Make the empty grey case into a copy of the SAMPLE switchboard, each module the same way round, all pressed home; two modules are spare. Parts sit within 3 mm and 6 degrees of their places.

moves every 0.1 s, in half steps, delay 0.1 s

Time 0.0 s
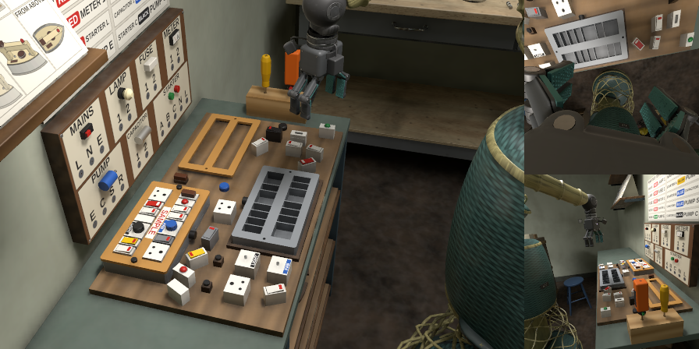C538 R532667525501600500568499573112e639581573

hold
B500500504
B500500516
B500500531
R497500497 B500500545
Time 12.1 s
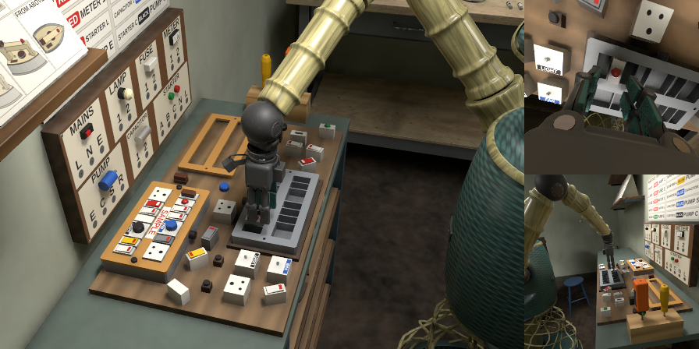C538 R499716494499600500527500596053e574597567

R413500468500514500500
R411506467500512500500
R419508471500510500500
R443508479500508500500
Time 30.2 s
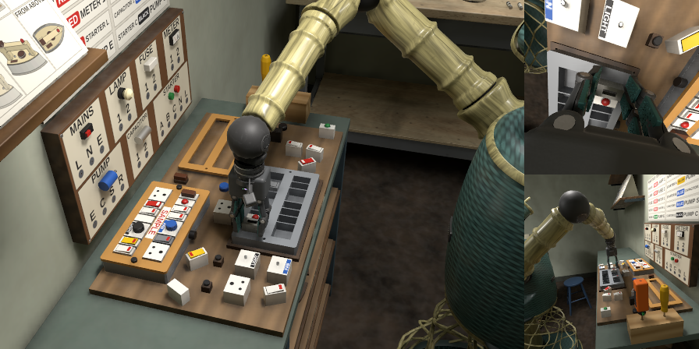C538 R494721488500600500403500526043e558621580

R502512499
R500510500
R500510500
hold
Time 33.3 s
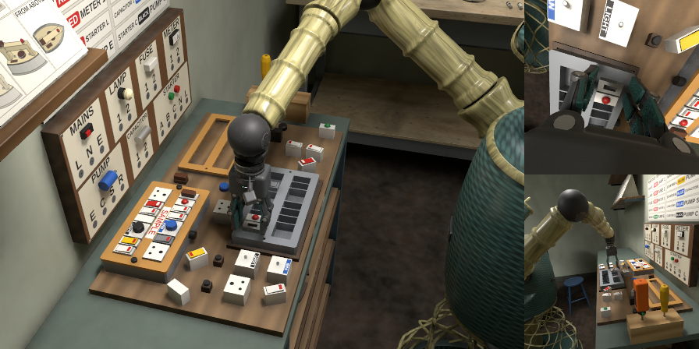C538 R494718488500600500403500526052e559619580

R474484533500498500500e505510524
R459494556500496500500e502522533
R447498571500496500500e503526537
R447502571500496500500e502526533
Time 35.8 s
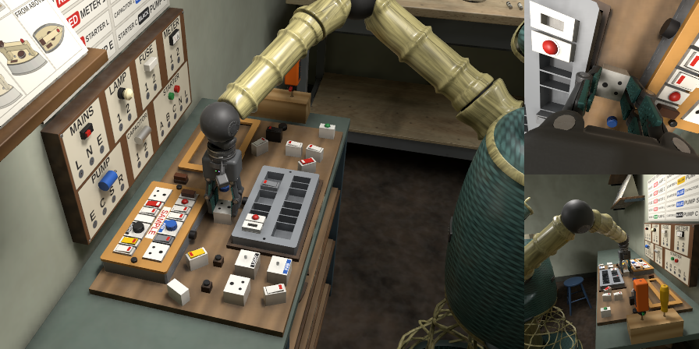C538 R477725509500600500402500522043e558630590

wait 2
R500490500
R502478499500504500500
R505460502500514500500
R509446507500526500500
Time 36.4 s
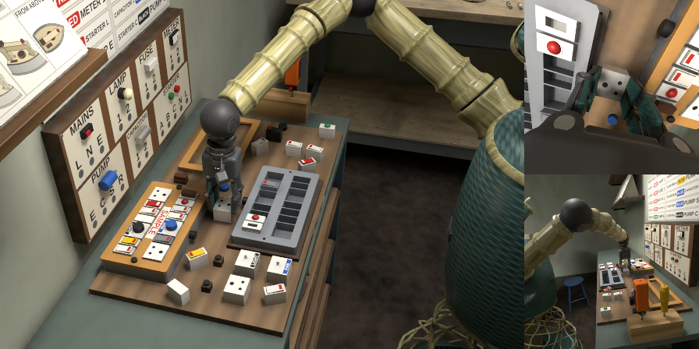C538 R478722510500600500403500524043e559629590

R514438514500540500500e531460503
R519440516500554500500e537456501
R522456519499564498500e538456499
R522474519499570498500e535458496
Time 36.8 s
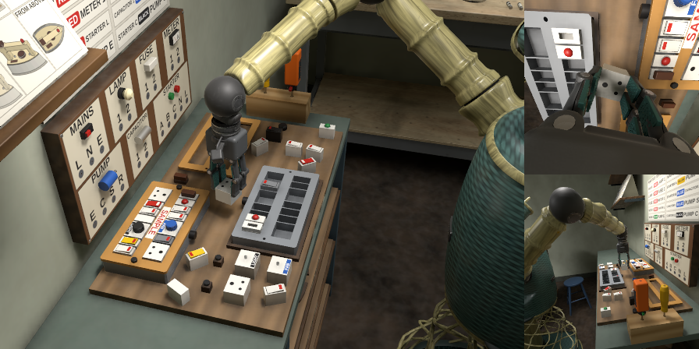C538 R481710513499600500416500555043e566620591

R522488519499570498500e531460493
R523496521502570499500e531462491
R525498521502572499500e533462490
R525498521500572500500e532462488
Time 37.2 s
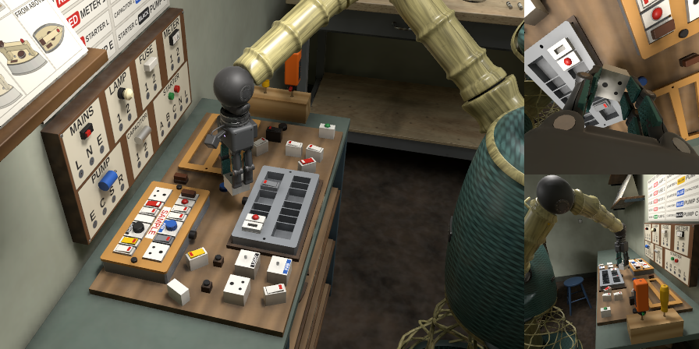C538 R486708517500600500456500590043e573611590

R523498521500572500500e533462486
R523500521499572498500
R523498521499572498500
R523498521500572500500e532460477
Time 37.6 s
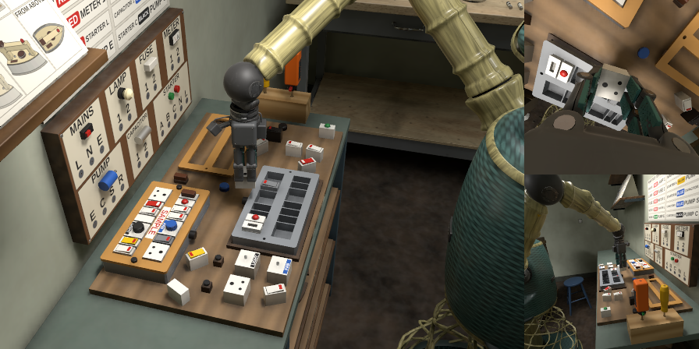C538 R492708523500600500516500599043e582601585

R525498523500570500500e532462477
R525500523500570500500e531464474
R523498521500572500500e530464467
R522498519501572497500e529464464
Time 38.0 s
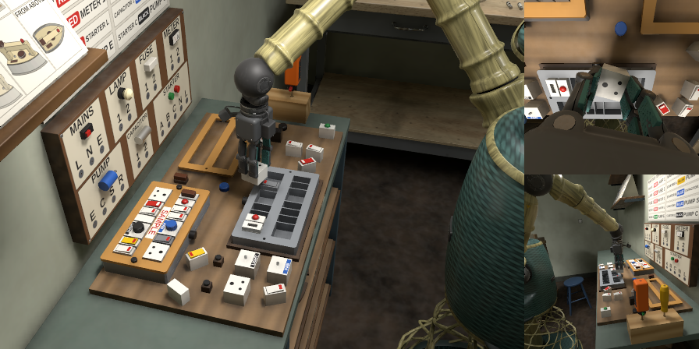C538 R496708527499600500558501581043e587595581

R523498521501572497500e528464462
R523498521500572500500e530464459
R524498523500570500500e531464457
R525500521500570500500e527468453
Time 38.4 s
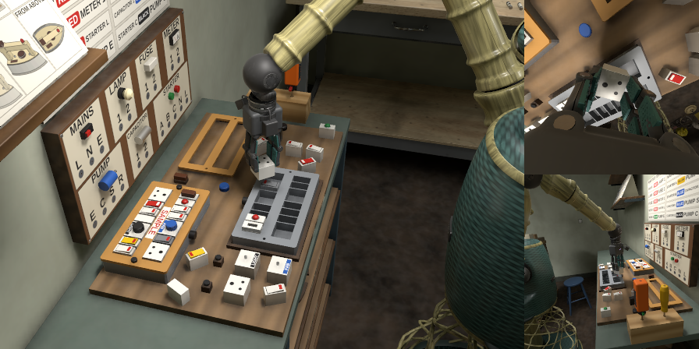C538 R501708531500600500592500539043e593587573

R523500521500570500500e525470452
R522500519502564499500e523474453
R516500515502552499500e515480460
R513508512500540500500e507486467
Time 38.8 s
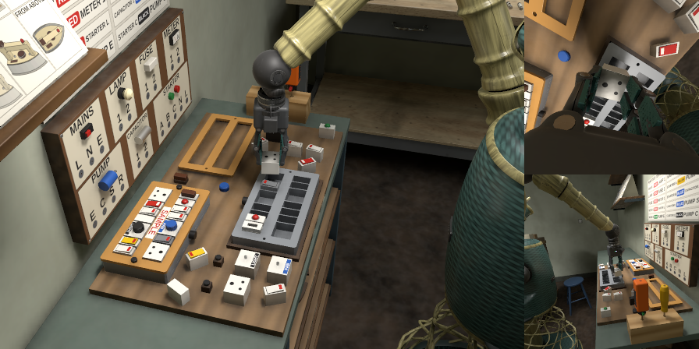C538 R506708536500600500600500491043e599581564

R509520507500526500500e496494478
R505528502500512500500
R501528502
R500522500
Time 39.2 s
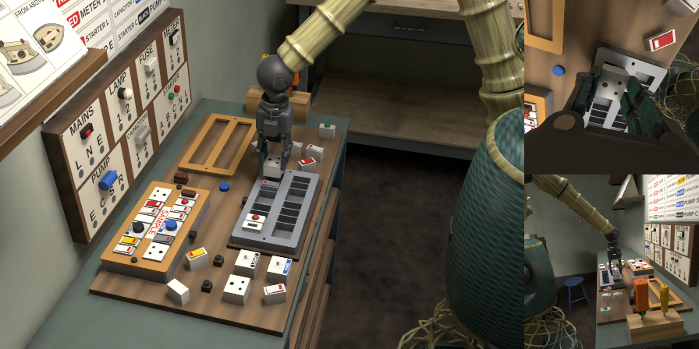C538 R507713537500600500597500474043e598580559

R502512499500500500500
hold
R499500498
hold
hold
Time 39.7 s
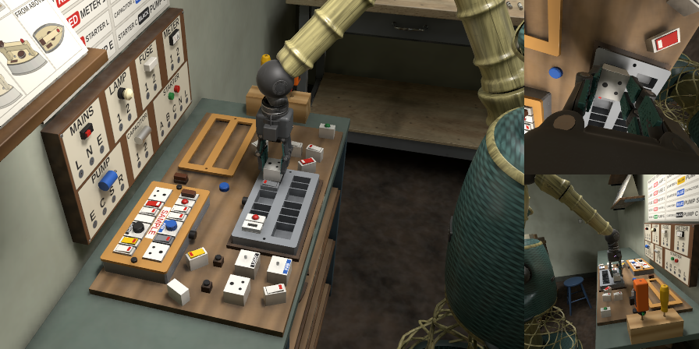C538 R507715537500600500597500474043e597580558

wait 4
R500502500
R499508498
R499510498
R501512497
R502510499
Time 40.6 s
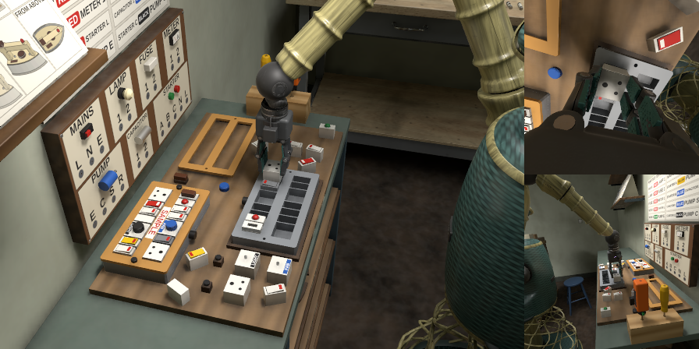C538 R507716537500600500597500474043e596580558

R500510500
R500510500
R500512500
R500510500
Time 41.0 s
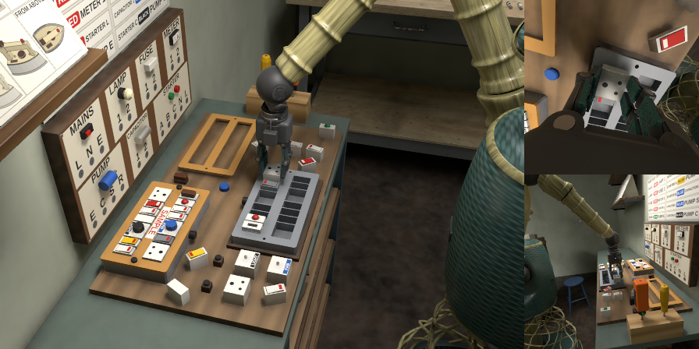C538 R507719537500600500597500474043e594581558

R500510500
R500510500
R500512500
R500512500
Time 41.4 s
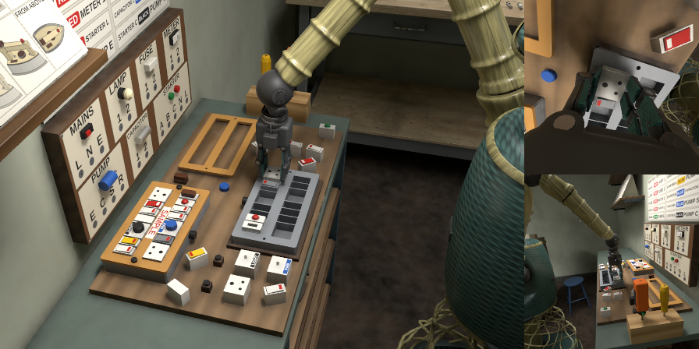C538 R507722537500600500597500474043e592582557

R502510499
hold
R500504500
R500504500
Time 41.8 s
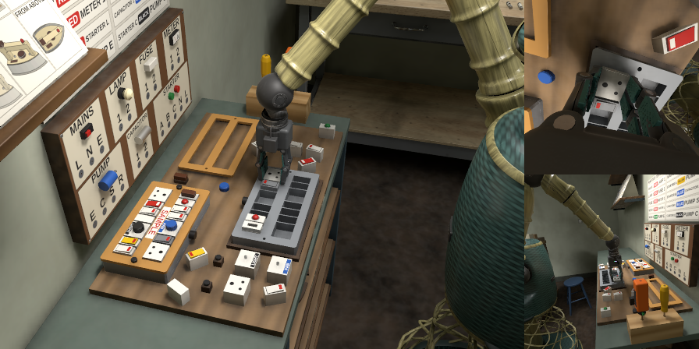C538 R507723537500600500597500474043e592582556

hold
R500504500500502500510
R500502500500502500509
R500500500e502502512
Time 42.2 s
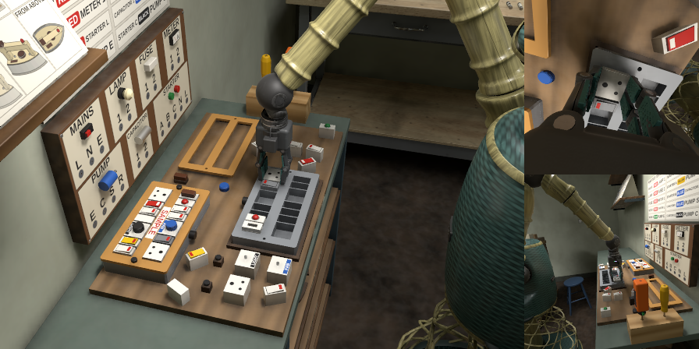C538 R507723537500600500597500474045e591582556

Re505502513
hold
hold
hold
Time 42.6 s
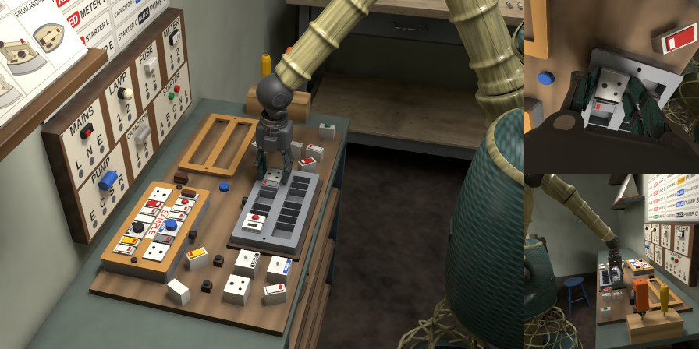C538 R507723537500600500596500473052e592583558

hold
hold
R499490498
R500480500
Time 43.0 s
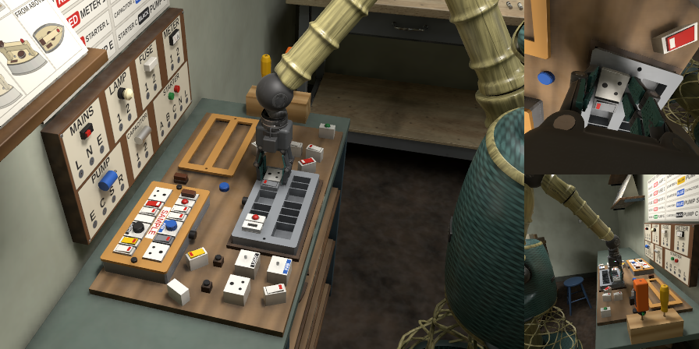C538 R507723537500600500596500473052e592583558

R502468499500498500500
R503464503500496500482
R508470510500488500500
R518482519500476500500
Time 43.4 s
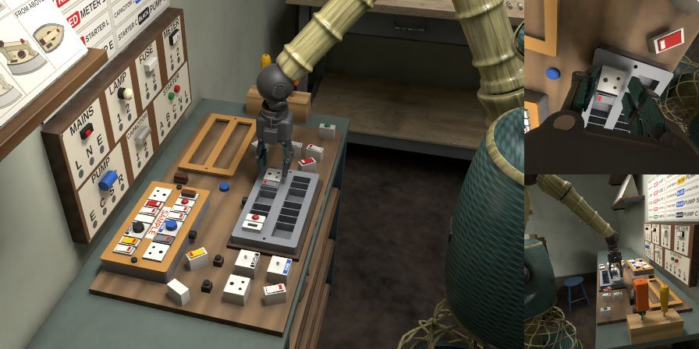C538 R508716538500600500597500476042e596581558

R529494532500460500500
R540498543500446500500e539512586
R547498551500436500500
R550498558500432500500
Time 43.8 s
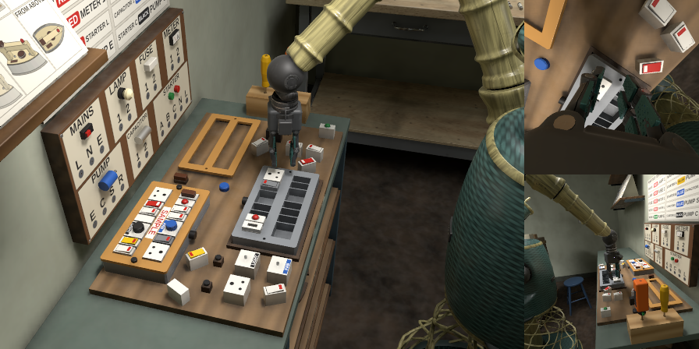C538 R515715545500600500600500509034e603581570

R551500558500430500500e557530600
R551500556501430497500e557536602
R551502558501428497500e560540599
R551502556502430499500e565544593
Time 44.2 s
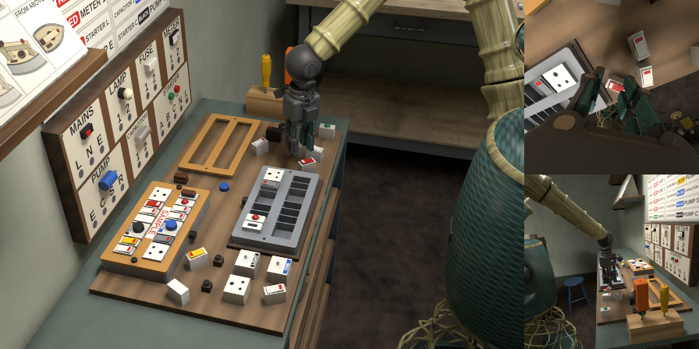C538 R525715558500600500582500558034e615587592

R544504550500438500500
R537506542502448499500
R524508530502464499500
R516508515502480499500
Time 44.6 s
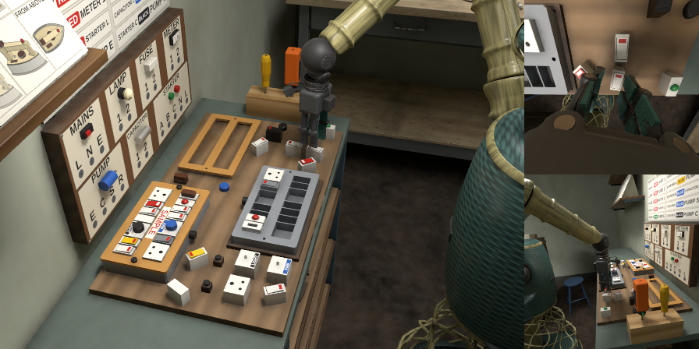C538 R534716568499600500549501587034e628597610

R508506505501490497500
hold
R498500501500500500500
hold
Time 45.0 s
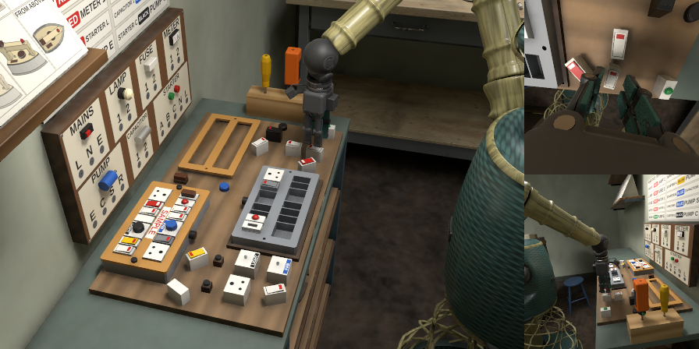C538 R536717570500600500543500590034e630599613

hold
hold
R499512498
R502522499500498500500e488508507
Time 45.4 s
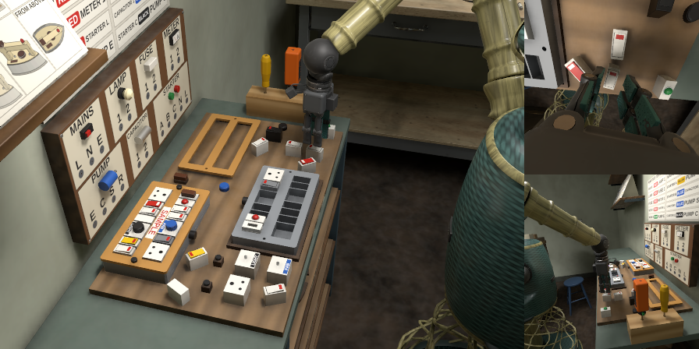C538 R536717570500600500544500590034e630599613

R500530500e484510508
R500530500e482508504
R500524500
R501516497
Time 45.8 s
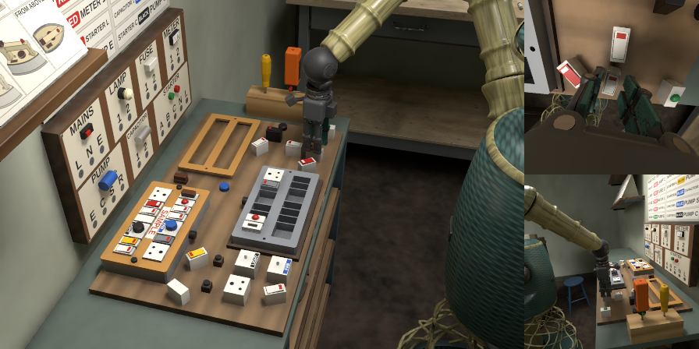C538 R536723570500600500543500590034e627600614

R502510499
hold
hold
R499500498500500500475
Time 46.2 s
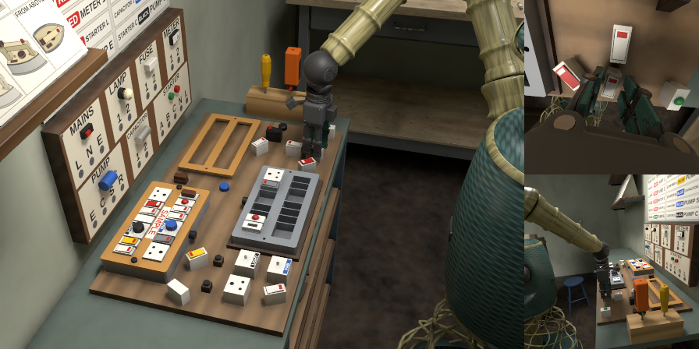C538 R536725570500600500543500590034e625601614

hold
hold
hold
hold
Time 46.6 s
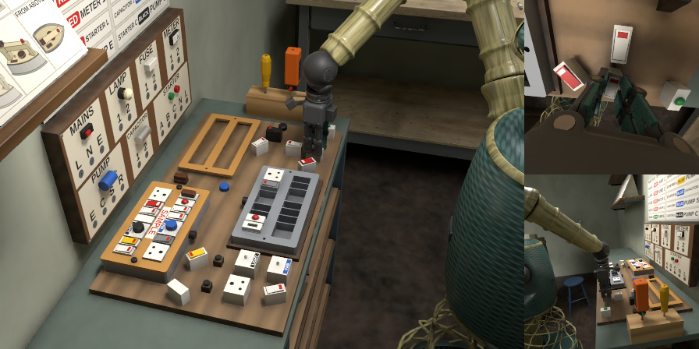C538 R536725570500600500543500590022e625601614

hold
R500490500
R500478500
R499460496e522494500
R498446490500498500500e525492497
R492446473500496500500e510486488
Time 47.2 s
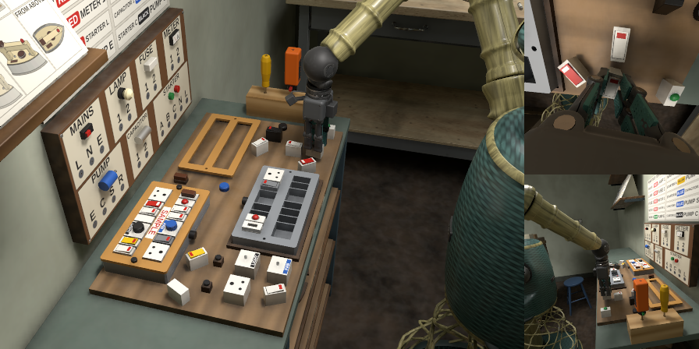C538 R536721570500600500543500590022e628600614

R484454452500494500500e489482476
R474470424502488499500e460478462
R469486405500484500500e438480453
R468498397498484501500e430482449
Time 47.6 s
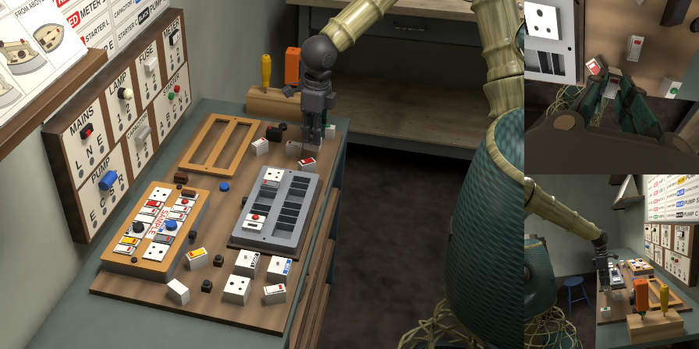C538 R533711560500600500538500593022e626596609

R469502400498486501500e431486453
R476510424498490501500e444494463
R482518447498492501500e456500474
R491520471
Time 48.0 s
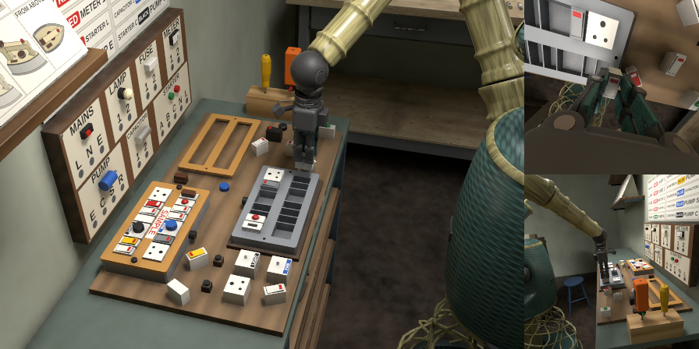C538 R527712540500600501528499596022e611592598

R498518488498498501500
R500510496
R500504500
R500502500
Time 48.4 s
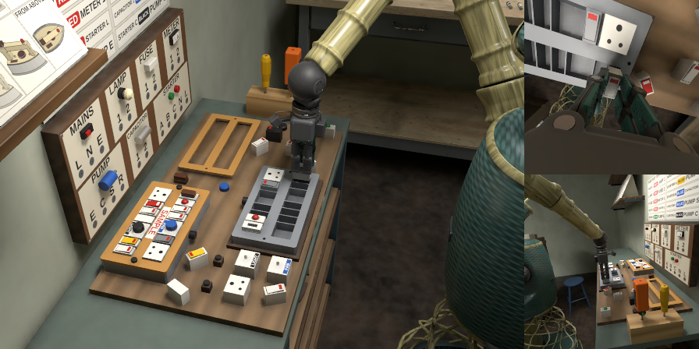C538 R525715536500600500526500597022e607593596

hold
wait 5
R500500500
R500504500
R500508500
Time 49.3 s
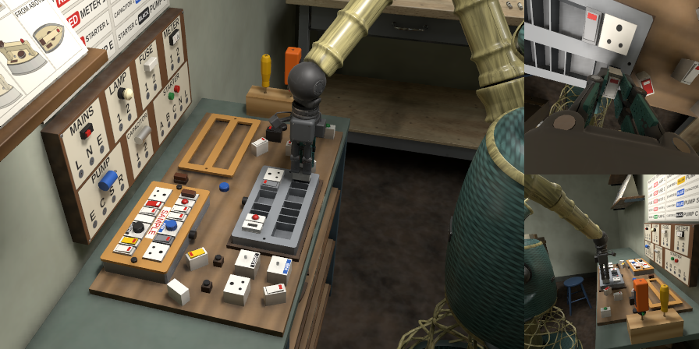C538 R525716536500600500526500597022e607593596

R500510500
R499510498
R499512498
R500512500
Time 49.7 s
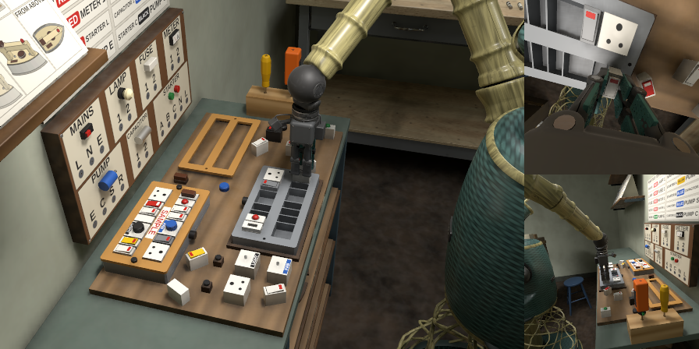C538 R525718536500600500526500597022e606593595

R500512500
R502510499
R502510499
R500510500
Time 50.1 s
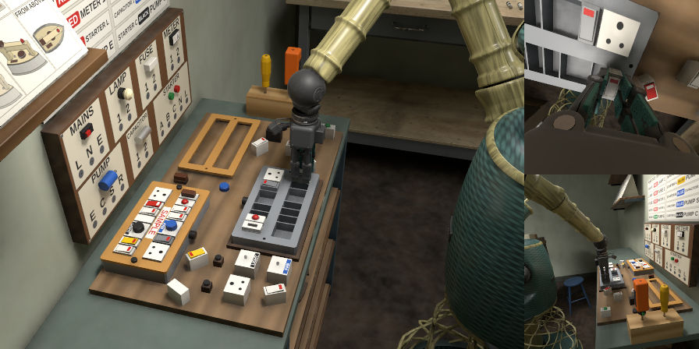C538 R525721536500600500526500597022e604593595

R500512500
R500512500
R502510499
hold
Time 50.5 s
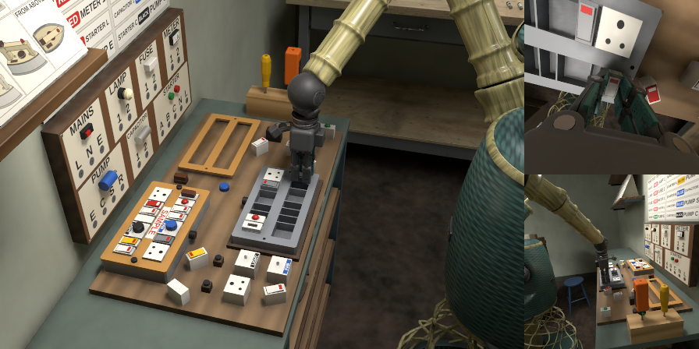C538 R525723536500600500526500596022e603594594

hold
R500504500500500500510
R500502500500500500508
R500498500e500504506
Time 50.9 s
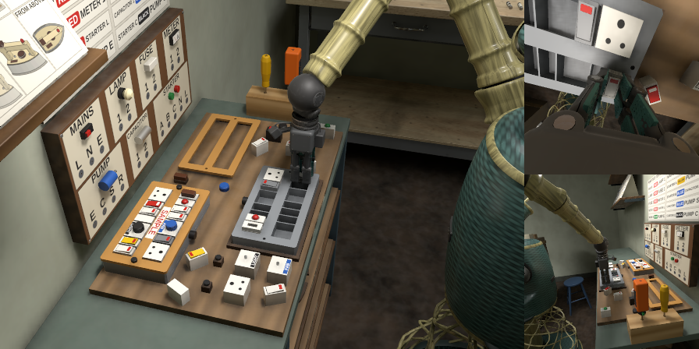C538 R525723536500600500526500597024e602594594

hold
hold
hold
hold
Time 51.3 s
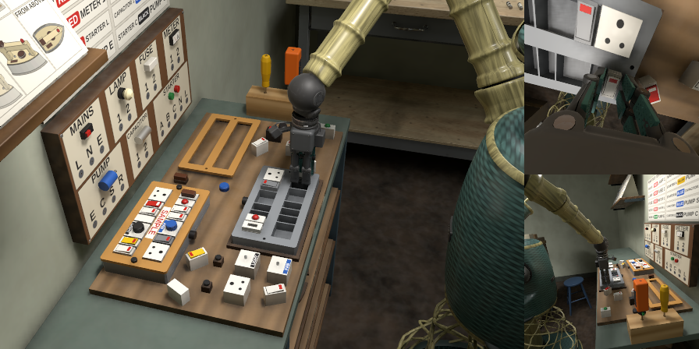C538 R525723536500600500526500597030e603594595

hold
R502494499
R502488499
R499478498
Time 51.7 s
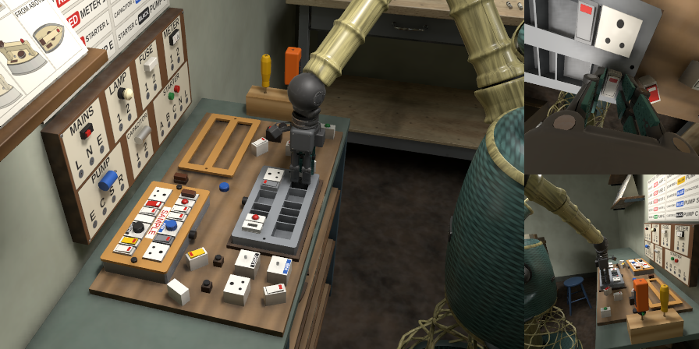C538 R525722536500600500526500597030e603594595

R497472499500500500526
R497470503
R495474510500504500500
R482482526500512500500e508504510
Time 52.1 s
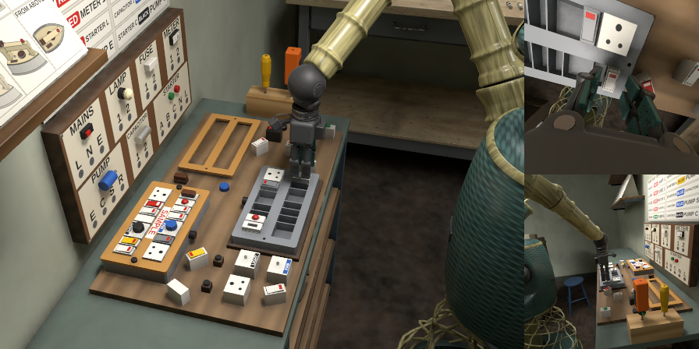C538 R525716537500600500526500596053e606593595

R470492545499520498500e502508512
R456498570499530498500e496510512
R443500587502540499500e493512511
R436502597503544501500e487514511
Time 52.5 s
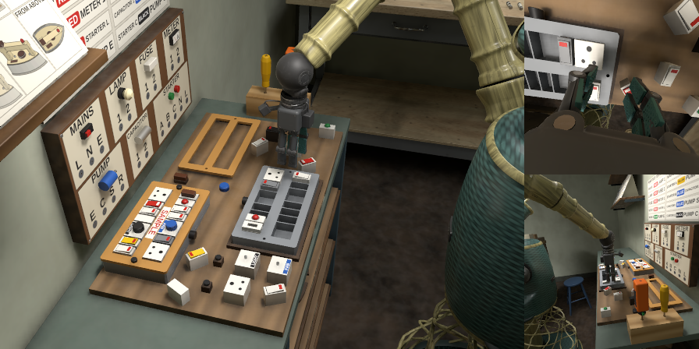C538 R517715548500600499543500590056e607594598

R436504598502544499500
R443506592500542500500
R450510578503536501500
R466510553503524501500e484510502
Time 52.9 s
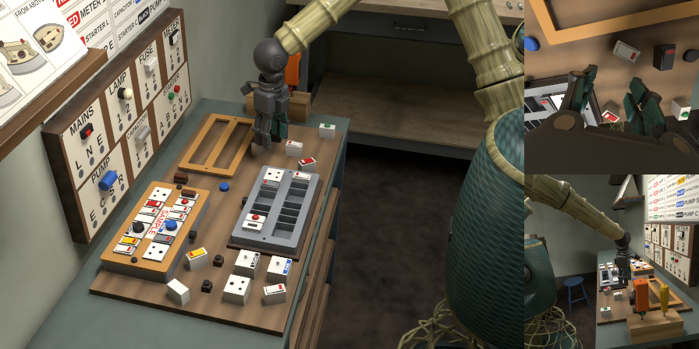C538 R505716568501600499569500572056e604597600

R478506532503514501500
R489504515501508502500
hold
R500500500
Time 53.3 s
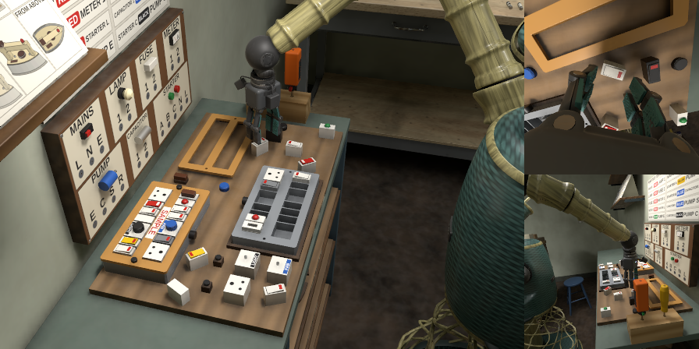C538 R500717575500600499576500565056e601599601

R500498500
hold
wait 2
R500510500
R500522500
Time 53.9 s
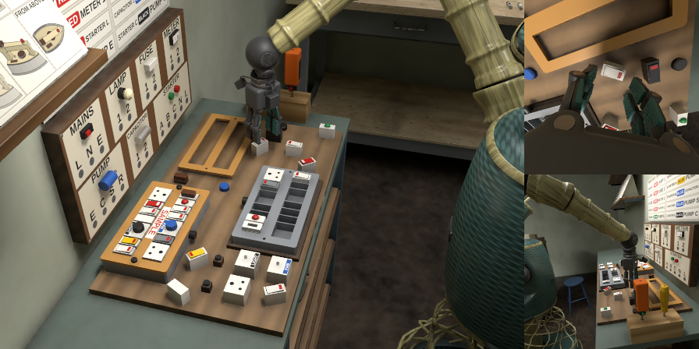C538 R500717575500600500576500565056e601599601

R499530498
R499530498
R501522497
R502516499
